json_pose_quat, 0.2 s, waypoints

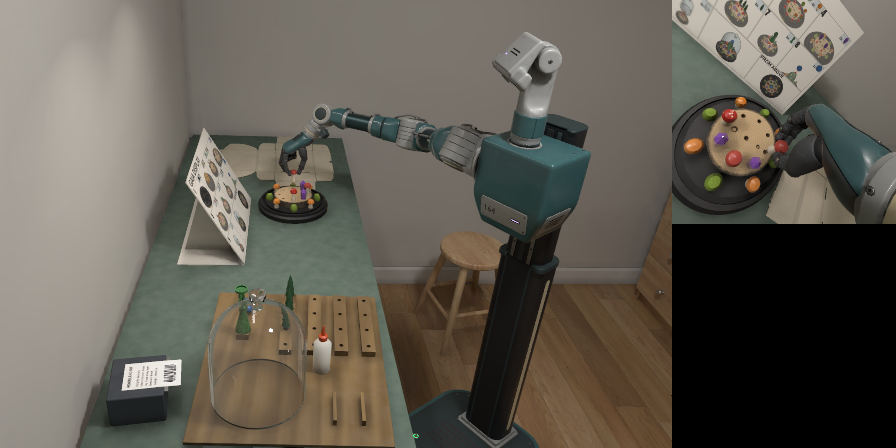R 142 -806 116, -1 0 -100, 89 -46 -1, 17, tips 15 30 124, 24 61 125, 6 62 126, -10 43 57, -22 41 52. Base. Camera 1236 729 965, -57 -67 -49, -78 62 6
{"arm": {"position": [0.142, -0.806, 0.116], "rotation": [0.002, -0.856, -0.518, 0.003], "gripper": 0.017, "thumb": [0.015, 0.030, 0.124], "index": [0.024, 0.061, 0.125], "middle": [0.006, 0.062, 0.126], "ring": [-0.010, 0.043, 0.057], "little": [-0.022, 0.041, 0.052]}, "base": [0.000, 0.000, 0.000]}

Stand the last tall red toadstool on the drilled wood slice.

{"arm": {"position": [0.144, -0.805, 0.110], "rotation": [-0.009, -0.856, -0.518, 0.014], "gripper": 0.003, "thumb": [0.015, 0.037, 0.122], "index": [0.023, 0.059, 0.125], "middle": [0.006, 0.058, 0.124], "little": [-0.021, 0.041, 0.054]}}
